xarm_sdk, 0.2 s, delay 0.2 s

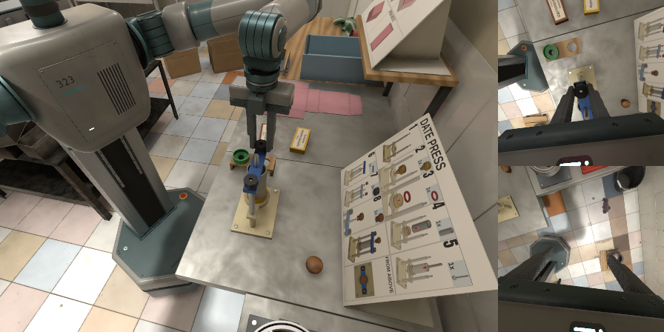R 468 -392 1242, 0 0 -100, 0 -100 0, 128. L 513 164 1044, 0 0 -100, 95 32 0, 31. Base. Camera 774 -206 1473, -42 51 -75, 80 61 -3
right.set_servo_cartesian([468.2, -391.8, 1242.5, -179.9, 0.1, 0.0])
right.set_gripper_position(850)
left.set_servo_cartesian([512.9, 164.1, 1044.3, -179.9, 0.1, 108.8])
left.set_gripper_position(205)
base.move(0.0, 0.0, 0.0)

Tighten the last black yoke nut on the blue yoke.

right.set_servo_cartesian([468.1, -391.9, 1242.5, -179.9, 0.0, 0.0])
left.set_servo_cartesian([512.5, 162.6, 1043.3, -180.1, 0.6, 47.7])
left.set_gripper_position(151)
base.move(-0.2, 0.0, 0.0)
